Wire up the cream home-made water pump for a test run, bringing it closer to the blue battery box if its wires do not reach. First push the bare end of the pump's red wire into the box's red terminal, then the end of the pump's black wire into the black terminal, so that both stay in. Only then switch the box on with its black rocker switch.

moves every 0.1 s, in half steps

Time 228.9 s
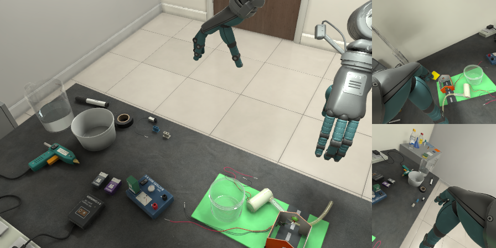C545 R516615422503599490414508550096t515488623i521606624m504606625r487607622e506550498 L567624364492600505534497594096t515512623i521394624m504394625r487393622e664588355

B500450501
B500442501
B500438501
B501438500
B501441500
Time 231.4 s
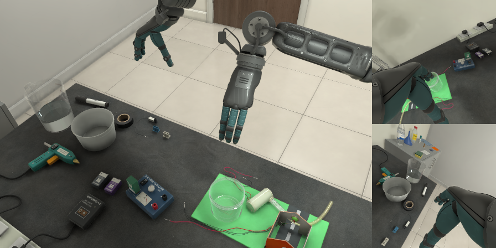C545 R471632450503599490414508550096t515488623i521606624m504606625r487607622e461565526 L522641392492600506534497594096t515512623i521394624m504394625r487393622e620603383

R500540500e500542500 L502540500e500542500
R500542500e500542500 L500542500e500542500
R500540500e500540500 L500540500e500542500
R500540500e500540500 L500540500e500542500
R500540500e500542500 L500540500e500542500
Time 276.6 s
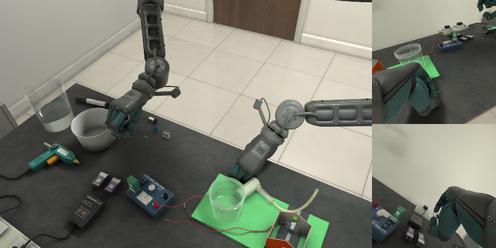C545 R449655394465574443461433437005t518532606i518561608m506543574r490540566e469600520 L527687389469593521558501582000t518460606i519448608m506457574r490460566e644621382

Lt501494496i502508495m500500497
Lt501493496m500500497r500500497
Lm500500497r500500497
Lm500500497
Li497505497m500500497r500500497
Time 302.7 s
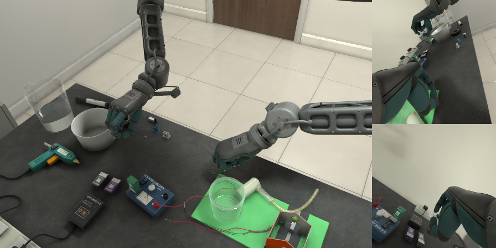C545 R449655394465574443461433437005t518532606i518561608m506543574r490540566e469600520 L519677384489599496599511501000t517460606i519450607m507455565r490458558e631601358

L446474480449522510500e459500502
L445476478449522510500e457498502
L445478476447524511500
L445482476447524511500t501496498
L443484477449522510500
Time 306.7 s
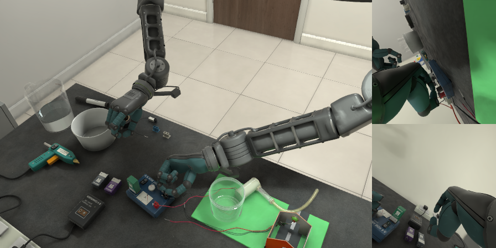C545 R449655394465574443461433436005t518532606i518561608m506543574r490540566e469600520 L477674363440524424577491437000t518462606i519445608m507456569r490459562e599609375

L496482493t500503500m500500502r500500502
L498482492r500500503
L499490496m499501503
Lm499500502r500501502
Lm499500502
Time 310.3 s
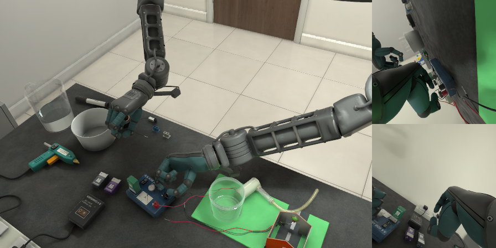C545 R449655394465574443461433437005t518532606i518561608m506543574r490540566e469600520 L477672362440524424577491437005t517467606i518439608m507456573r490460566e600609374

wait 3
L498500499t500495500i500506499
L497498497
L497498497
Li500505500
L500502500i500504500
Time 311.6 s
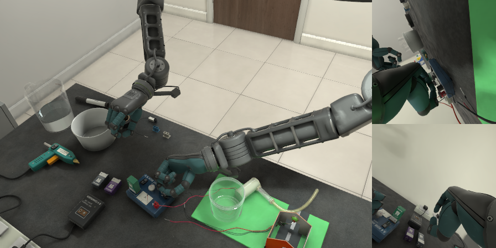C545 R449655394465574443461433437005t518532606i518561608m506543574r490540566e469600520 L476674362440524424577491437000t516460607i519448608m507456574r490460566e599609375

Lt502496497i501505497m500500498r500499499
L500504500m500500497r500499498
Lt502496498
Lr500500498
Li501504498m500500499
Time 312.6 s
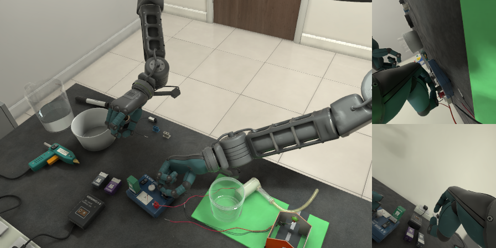C545 R449655394465574443461433437005t518532606i518561608m506543574r490540566e469600520 L476674362440524424577491437000t516461606i520449608m507456571r490459563e599609375

hold
hold
L504498499
L502494500t501499499i500501499r500500501
L502494500t501503500i499495500m500500502r500500502
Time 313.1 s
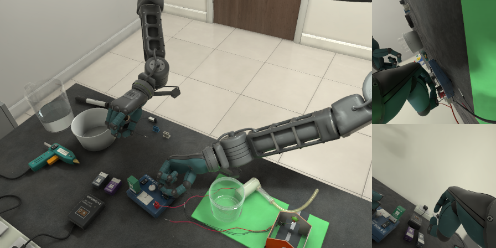C545 R449655394465574443461433436005t518532606i518561608m506543574r490540566e469600520 L477674362440524424577491437000t517460606i520449608m507456571r490459563e600609375

L500494500t501507501i499490500m500500503r500500503
L500496500t500506500i498490500
Lt500504500i499494500
hold
hold
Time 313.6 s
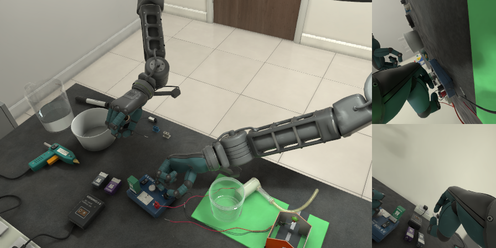C545 R449655394465574443461433436005t518532606i518561608m506543574r490540566e469600520 L477673362440524424577491437004t517467606i518439608m507456574r490459566e600609374

L500504500t500495500i500505500
L500506502
L500506502t500496500i501505500
Li501505500
Li501505500
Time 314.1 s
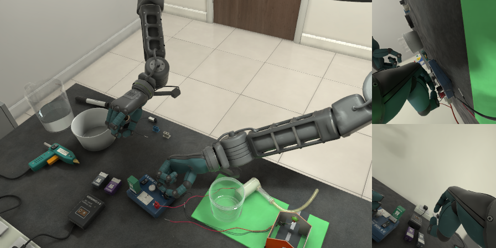C545 R449655394465574443461433437005t518532606i518561608m506543574r490540566e469600520 L477674362440524424577491437000t517462606i519445608m507456574r490459566e600609375

Lt500499500i500505500
Lt500497500
Lt500496500
Lt500496500
L500502500t501498498i501504498
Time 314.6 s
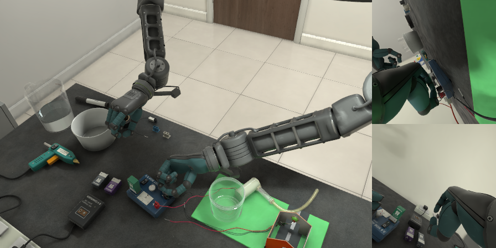C545 R449655394465574443461433437005t518532606i518561608m506543574r490540566e469600520 L477674362440524424577491437000t517460607i519448609m507456574r490459566e600609375

L500506500t501497498i501505497m500500499r500500499
L500508500m500500498r500500498
L502508500t500496498i501505497m500500497r500500497
Lt500495497
Li501506496m500500498r500500498
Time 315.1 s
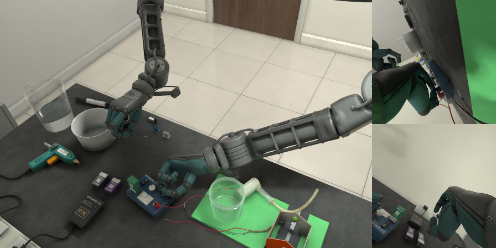C545 R449655394465574443461433437005t518532606i518561608m506543574r490540566e469600520 L477675362440523424577491437000t517460606i519449608m507456571r490459563e600610376

Lt501494497i501507496m500500498r500500498
Lt501493496
Li502508495m500500498r500499498
Lt501492496
Lt501491495i502509494m500500498
hold
L502502500t501490494i502510493r500500499
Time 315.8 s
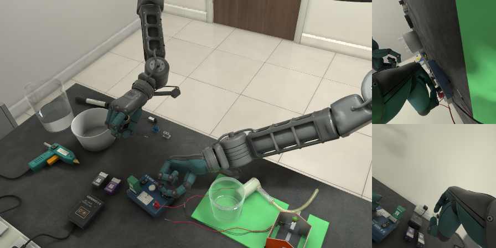C545 R449655394465574443461433437005t518532606i518561608m506543574r490540566e469600520 L477675362440524424577491437000t517460606i519449608m507456567r490458560e600610376

L502498500e497494497
L502496500t501489493i502511492m499500499r500500498e499494494
L502496500
Lt501488492i502512491m500500498r500499499
Lt501492495i501509494m500500497r500499498
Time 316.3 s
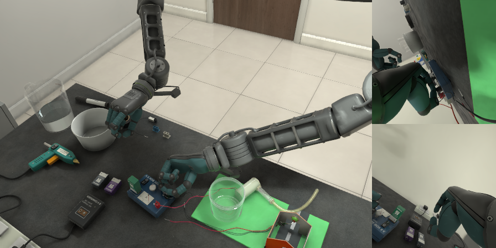C545 R449655394465574443461433436005t518532606i518561608m506543574r490540566e469600520 L477674362440524424577491437000t518460606i520449608m506456566r490458558e600609375

Lt501493496i501507495
Lm500499498
L500500500
Lt500492495i500509494
Lt501490494i501511493
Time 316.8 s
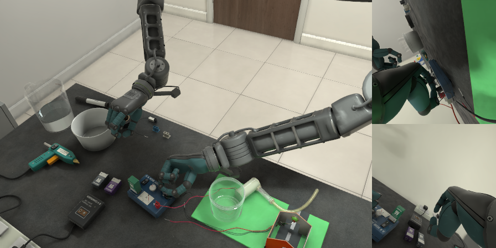C545 R449655394465574443461433436005t518532606i518561608m506543574r490540566e469600520 L477674362440524424577491437000t518460606i521449608m506455563r490457556e600609375

L500504500t501488493i501512492
L500506500t501487492i501512491
Lt501491495i502509494r499499499
L500504502t501490494i502510493
Lt502488493i503511492
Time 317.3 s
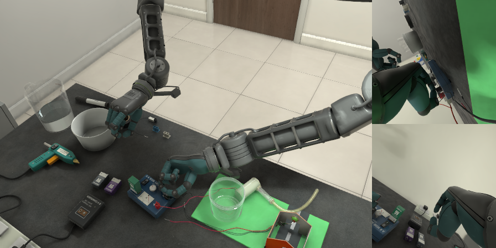C545 R449655394465574443461433437005t518532606i518561608m506543574r490540566e469600520 L477675362440523424577491437000t517460606i519449608m506455563r489457556e599609375

Lt502487492i503513491
Lt502486491i503513490
L500500502t502489493i503510492m500500501r501501502
L500494502t501497497i501501496m500499504r501502506
L500492502t500505499i499492499m500501509r500501507
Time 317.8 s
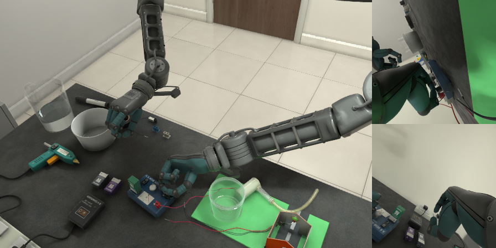C545 R449655394465574443461433437005t518532606i518561608m506543574r490540566e469600520 L477674363440524424577491437000t518460605i519448607m506455565r490458559e600609375

Lt500508501i499490500m500501505r500503507
L498496499t500509501i498490501m500500503r500501505
Lt500504501i499495501m500500502
Li500499500r500500502
Lm500500502
Li500501500m500500502
Rt506503502i499505503m500500502
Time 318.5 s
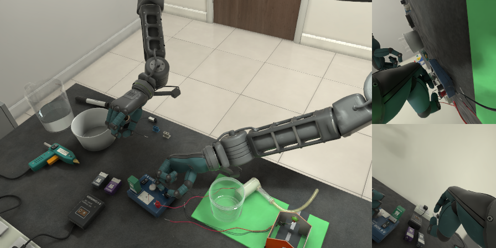C545 R449655394465574443461433437005t518532606i518561608m506543574r490540566e469600520 L477673362440524424577491437005t518467606i518438608m507456572r490460566e600609374

Rt528516502i498524511m499505522r500499510
Rt543533493i500556505m497540549r498514540 Lm500501501
Rt540548479i504567492m497593536r494560552
Rt517553467i508549484m499599506r493602520
Rt497541471i508522487m502565482r494589490
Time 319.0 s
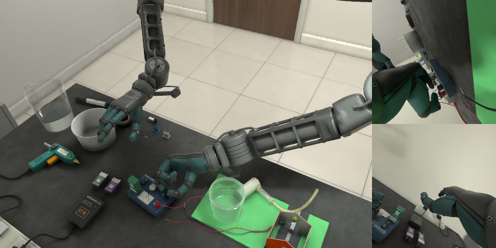C545 R449655394465574443461433436031t567571597i519626612m502608627r486574619e469600520 L477673362440524424577491437004t518467606i518439608m507457574r490460566e600609374

Rt492522483i506508493
Rt493507496i501498503m501501499r500512490
Rt497492507i494471520m499469516r501489509
Rt491477513i491438527m499424511r503444522
Rt481463512i494422516m501405473r506406497
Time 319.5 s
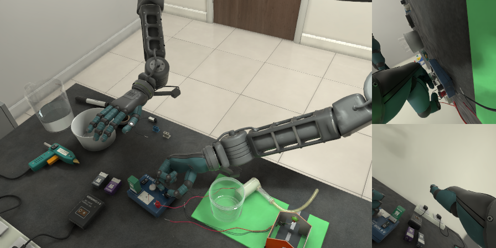C545 R449655394465574443461433437003t556593583i519610622m503611625r483624614e469600520 L477673362440524424577491437004t518467606i518439608m507457574r490460566e600609374

Rt469456500i498439503m503432453r507416456
Rt473467494
Rt482478493m501496485
Rt492491497m500499494r500499493
Rt497498498i500497499m500500496r500500495
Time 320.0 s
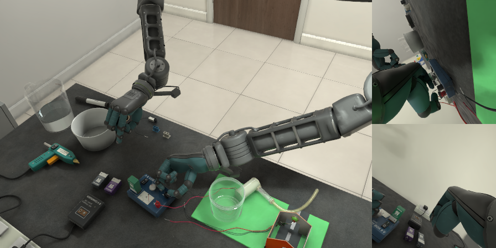C545 R449655394465574443461433437000t523546581i517549625m506544578r490540570e469600520 L477673362440524424577491437004t518467606i518439608m507457574r490460566e600609374

R505504495t498498499 L503498503
R514508488i500499500 L509494510
R528516479500498500500m500500499 L517490519
R538526468500496500500 L523484527
R542536461500494500500 L523478525
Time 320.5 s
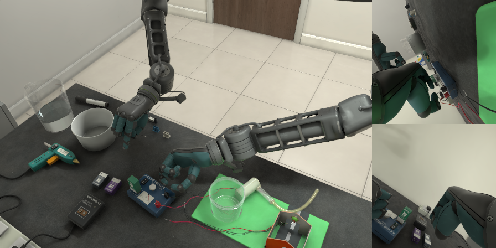C545 R454658389466574442462433436000t521544580i517548625m506544574r490540566e472605517 L480671366440524424577491437004t518467606i518439608m507457574r490460566e604609372

R543540457500494500500 L519476518502498501500
R535544459500494500500 L522466513510494506500
R526548463500494500500e521532460 L534454514519490512500e542494478
R516542473500494500500 L546444510529486518500
R506530482 L552442504536484522500
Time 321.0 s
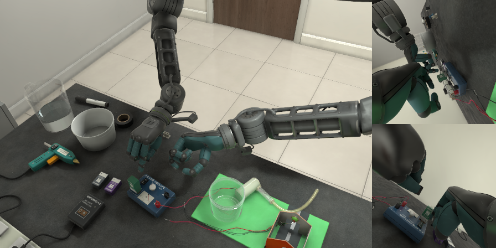C545 R463670379469574440466433434000t521544580i517548625m506544574r490540566e478615507 L489661370443530423581506442004t518467606i518439608m507457574r490460566e614608367

R502518491 L552444504538482522500
R501508498500498500500 L550448502538482522500
L541458500531486517500
L529472499520490514500
L514484499510494508500
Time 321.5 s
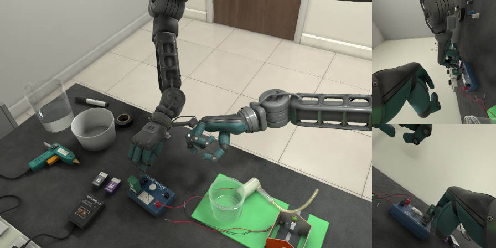C545 R463672378470574440467433434000t521544580i517548625m506544574r490540566e479616506 L501649370448544427585535460004t518467606i518439608m507457574r490460566e629610366

L504494501
hold
hold
hold
R500502498
R499504494
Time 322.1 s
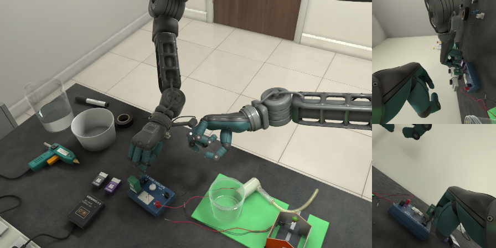C545 R463673378470574440467433434000t521544580i517548625m506544574r490540566e479616505 L501648371448544427585536461004t518467606i518439608m507457574r490460566e630610366

R500504490
R502506489
R500506492
R501506494
R499504496
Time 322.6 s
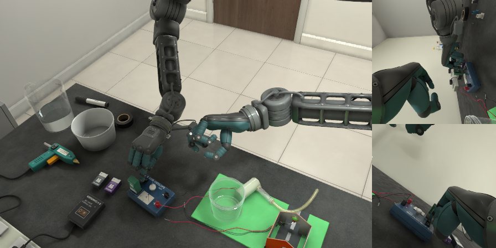C545 R463674375470574440467433434000t521544580i517548625m506544574r490540566e480617503 L501648371448544427585536461004t518467606i518439608m507457574r490460566e630610366

R500504498
R500506498
R500508500
R500510500
R500512500
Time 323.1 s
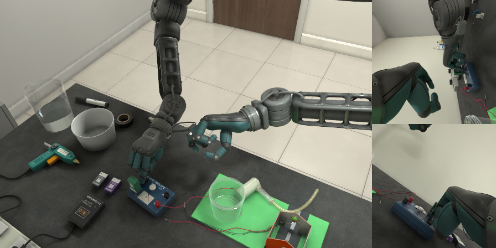C545 R463676375470574440467433434000t521544580i517548625m506544574r490540566e481618502 L501648371448544427585536461004t518467606i518439608m507457574r490460566e630610366

R500512500
R500516502
R502516500
R502516501i500497499
R500500502
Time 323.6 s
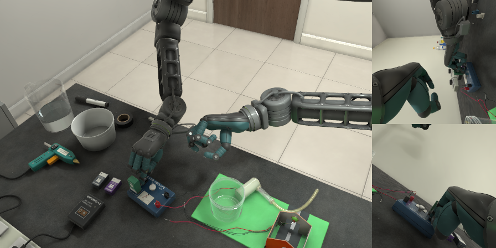C545 R463677375470574439467432434000t521544580i517550625m506544574r490540566e481618501 L501648371448544427585536461004t518467606i518439608m507457574r490460566e630610366

Ri501496499
hold
R502502500i501496499
hold
Ri500496499
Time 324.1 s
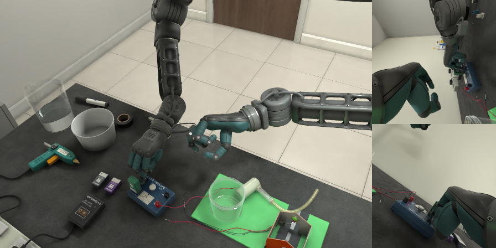C545 R463676375470574440467433434000t521544580i517548625m506544574r490540566e481618502 L501648371448544427585536461004t518467606i518439608m507457574r490460566e630610366

R502496501
R503486503
R503472505
R504456509i500501500
R509448519i500502501
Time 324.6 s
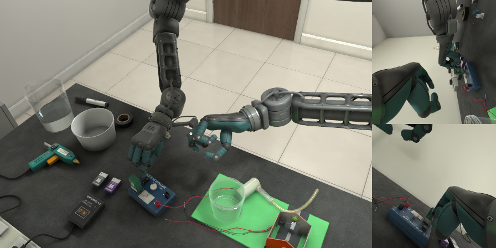C545 R464669376470574440467433434000t521544580i518546624m506544574r490540566e480617505 L501648371448544427585536461004t518467606i518439608m507457574r490460566e630610366

R515444529
R519444537
R520448540e477464541
R517460535e479468532
R512474526
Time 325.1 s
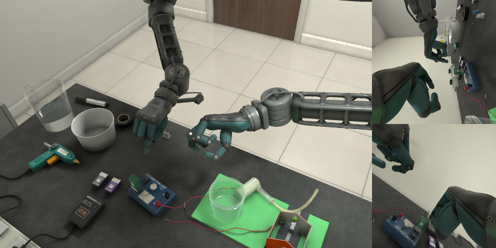C545 R468657385470574440467433434000t521544580i518548624m506544574r490540566e474608515 L501648371448544427585536461004t518467606i518439608m507457574r490460566e630610366

R510486514
hold
R500500500
hold
hold
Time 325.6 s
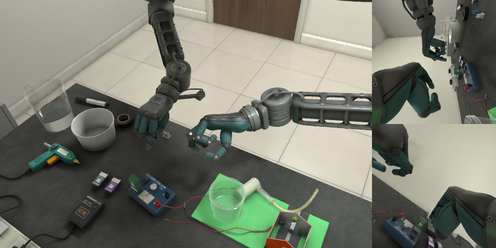C545 R469655387470574440467433434000t521544580i518548624m506544574r490540566e474607517 L501648371448544427585536461004t518467606i518439608m507457574r490460566e630610366

hold
hold
hold
hold
hold
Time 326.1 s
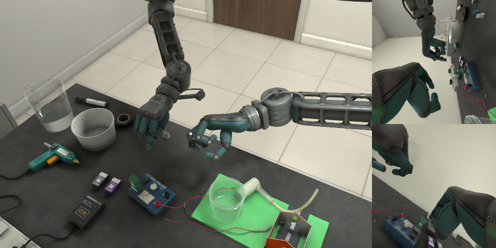C545 R469655387470574440467433434000t521544580i518548624m506544574r490540566e474607517 L501648371448544427585536461004t518467606i518439608m507457574r490460566e630610366

hold
hold
hold
hold
hold
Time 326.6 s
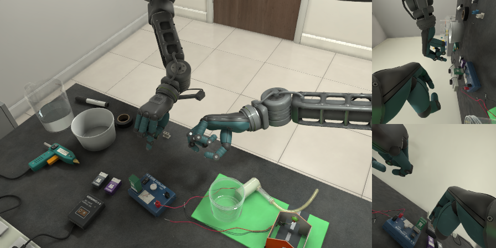C545 R469655387470574440467433434000t521544580i518548624m506544574r490540566e474607517 L501648371448544427585536461004t518467606i518439608m507457574r490460566e630610366

hold
hold
hold
hold
hold
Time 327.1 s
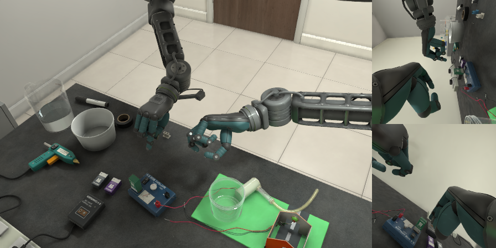C545 R469655387470574440467433434000t521544580i518548624m506544574r490540566e474607517 L501648371448544427585536461004t518467606i518439608m507457574r490460566e630610366

done
